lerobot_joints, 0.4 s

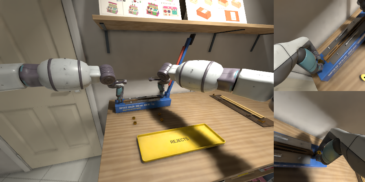R joints 134 21 -100 76 63 -68 53, 962 -18 99, 5 -16 -99, 99 11 3, 5, tips 22 40 153, 24 75 155, 9 54 87. L joints -34 123 69 108 65 -64 65, 810 286 99, 1 0 -100, -99 -12 -1, 5, tips 21 -40 153, 24 -76 154, 9 -54 88. Torso joints 294. Base. Head 14 26. Camera 263 22 455, 87 22 -44, 24 -97 0
{"right_j1.pos": 134.2, "right_j2.pos": 21.4, "right_j3.pos": -99.5, "right_j4.pos": 76.5, "right_j5.pos": 62.8, "right_j6.pos": -67.5, "right_j7.pos": 53.5, "right_grip.pos": 4, "right_thumb_x.pos": 21.5, "right_thumb_y.pos": 39.6, "right_thumb_z.pos": 152.7, "right_index_x.pos": 23.8, "right_index_y.pos": 75.4, "right_index_z.pos": 154.8, "right_middle_x.pos": 8.6, "right_middle_y.pos": 54.1, "right_middle_z.pos": 87.4, "left_j1.pos": -34.4, "left_j2.pos": 122.6, "left_j3.pos": 69.1, "left_j4.pos": 107.9, "left_j5.pos": 65.2, "left_j6.pos": -63.6, "left_j7.pos": 65.2, "left_grip.pos": 4, "left_thumb_x.pos": 21.3, "left_thumb_y.pos": -39.9, "left_thumb_z.pos": 152.7, "left_index_x.pos": 23.7, "left_index_y.pos": -76.3, "left_index_z.pos": 154.1, "left_middle_x.pos": 8.9, "left_middle_y.pos": -54.3, "left_middle_z.pos": 87.8, "t1.pos": 294.0, "forward.pos": 0.0, "left.pos": 0.0, "turn_left.pos": 0.0, "pan.pos": 13.9, "tilt.pos": 25.9}

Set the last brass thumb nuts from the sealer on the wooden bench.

{"right_j1.pos": 133.9, "right_j2.pos": 23.3, "right_j3.pos": -98.4, "right_j4.pos": 77.7, "right_j5.pos": 64.2, "right_j6.pos": -63.3, "right_j7.pos": 45.9, "right_grip.pos": 0, "right_thumb_x.pos": 22.5, "right_thumb_y.pos": 55.5, "right_thumb_z.pos": 147.7, "right_index_x.pos": 26.6, "right_index_y.pos": 57.7, "right_index_z.pos": 148.9, "right_middle_x.pos": 8.6, "right_middle_y.pos": 54.0, "right_middle_z.pos": 82.1, "left_j1.pos": -34.4, "left_j2.pos": 123.8, "left_j3.pos": 69.6, "left_j4.pos": 108.2, "left_j5.pos": 63.4, "left_j6.pos": -68.5, "left_j7.pos": 73.0, "left_grip.pos": 0, "left_thumb_x.pos": 22.5, "left_thumb_y.pos": -56.8, "left_thumb_z.pos": 147.7, "left_index_x.pos": 25.7, "left_index_y.pos": -62.4, "left_index_z.pos": 149.1, "left_middle_x.pos": 8.9, "left_middle_y.pos": -54.3, "left_middle_z.pos": 82.4, "t1.pos": 292.0, "forward.pos": 0.0, "left.pos": 0.0, "turn_left.pos": 0.0, "pan.pos": 13.9, "tilt.pos": 26.0}
